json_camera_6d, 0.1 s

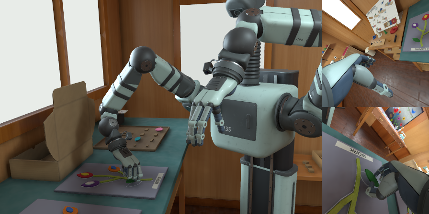R -96 250 1008, 5 98 19, 69 10 -71, 11, tips 14 22 91, 14 55 92, 5 37 57, -8 35 51. L 94 54 609, 3 98 21, 72 -17 67, 81, tips 13 10 103, 18 -89 104, 3 -89 105, -11 -90 102. Base. Camera 475, -3 -98 -21
{"right": {"position": [-0.096, 0.250, 1.008], "rotation": [0.718, -0.170, 0.675, 0.695, 0.105, -0.712], "gripper": 0.011, "thumb": [0.014, 0.022, 0.091], "index": [0.014, 0.055, 0.092], "middle": [0.005, 0.037, 0.057], "ring": [-0.008, 0.035, 0.051]}, "left": {"position": [0.094, 0.054, 0.609], "rotation": [-0.691, -0.129, 0.711, 0.722, -0.169, 0.671], "gripper": 0.081, "thumb": [0.013, 0.010, 0.103], "index": [0.018, -0.089, 0.104], "middle": [0.003, -0.089, 0.105], "ring": [-0.011, -0.090, 0.102]}, "base": [0.000, 0.000, 0.000]}

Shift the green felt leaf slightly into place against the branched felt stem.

{"right": {"position": [-0.095, 0.254, 1.009], "rotation": [0.684, -0.172, 0.709, 0.729, 0.103, -0.677], "gripper": 0.008, "thumb": [0.014, 0.023, 0.090], "index": [0.015, 0.052, 0.091], "middle": [0.005, 0.037, 0.057], "ring": [-0.008, 0.034, 0.051]}, "left": {"position": [0.094, 0.054, 0.609], "rotation": [-0.692, -0.129, 0.711, 0.721, -0.168, 0.672], "gripper": 0.081, "thumb": [0.013, 0.010, 0.103], "index": [0.018, -0.089, 0.104], "middle": [0.003, -0.089, 0.105], "ring": [-0.011, -0.090, 0.102]}, "base": [0.000, 0.000, 0.001]}
